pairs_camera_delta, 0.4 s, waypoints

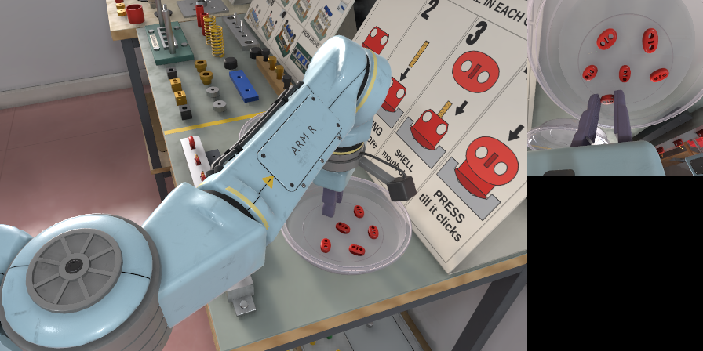R 94 42 590, 3 75 66, -45 60 -66, 21. Base. Camera 445, -2 -75 -66

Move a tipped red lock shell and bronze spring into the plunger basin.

position x=-39 y=-30 z=-7 rotation rx=+5.0 ry=+6.0 rz=-25.0 grip=-4 | base forward=+0 left=+0 turn_left=+0.0
